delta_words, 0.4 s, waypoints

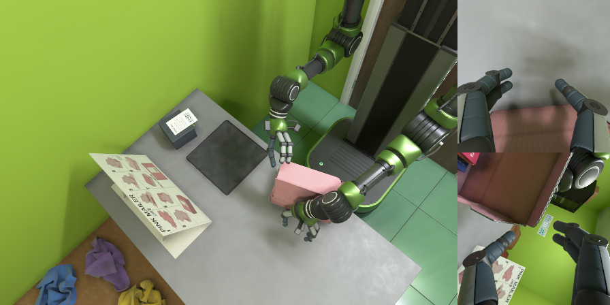R 43 1059 470, 1 28 -96, 44 -86 -24, 61, tips 0 -39 146, 12 39 147, -12 38 147. L 97 1237 281, -19 95 -24, -85 -4 52, 70, tips 0 44 146, 12 -42 146, -12 -43 146. Base. Camera 1304, -10 90 43, 99 12 0

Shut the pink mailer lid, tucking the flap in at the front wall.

R left 17 down 5 near 31 ccw 7 open 1t500500500i500500500m500500500 L right 0 tipaway 0 open 1t500501500i500500500m500500500 B500500500
